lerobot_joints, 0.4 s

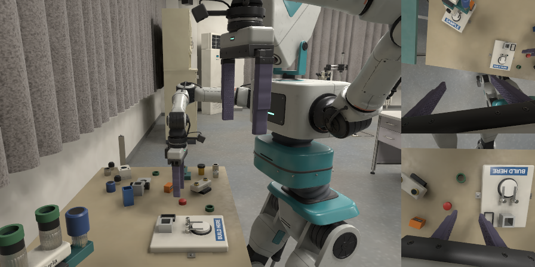R joints 95 32 -105 106 -89 77 -82, 427 -114 840, 0 1 -100, 42 91 1, 62. L joints -17 136 38 89 134 -101 26, 400 331 1180, 0 0 -100, 0 -100 0, 128. Torso joints 325. Base. Camera 641 820 1284, -30 -93 -24, -95 30 0
{"right_j1.pos": 94.6, "right_j2.pos": 32.1, "right_j3.pos": -104.8, "right_j4.pos": 105.5, "right_j5.pos": -89.3, "right_j6.pos": 76.7, "right_j7.pos": -82.3, "right_grip.pos": 48, "left_j1.pos": -16.9, "left_j2.pos": 136.0, "left_j3.pos": 38.5, "left_j4.pos": 89.1, "left_j5.pos": 134.3, "left_j6.pos": -101.3, "left_j7.pos": 26.5, "left_grip.pos": 100, "t1.pos": 324.7, "forward.pos": 0.0, "left.pos": 0.0, "turn_left.pos": 0.0}

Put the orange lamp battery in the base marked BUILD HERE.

{"right_j1.pos": 97.0, "right_j2.pos": 50.6, "right_j3.pos": -107.7, "right_j4.pos": 110.4, "right_j5.pos": -89.7, "right_j6.pos": 77.0, "right_j7.pos": -89.0, "right_grip.pos": 48, "left_j1.pos": -16.9, "left_j2.pos": 136.2, "left_j3.pos": 38.6, "left_j4.pos": 88.5, "left_j5.pos": 134.5, "left_j6.pos": -101.7, "left_j7.pos": 26.3, "left_grip.pos": 100, "t1.pos": 321.9, "forward.pos": -0.1, "left.pos": 0.0, "turn_left.pos": 0.0}
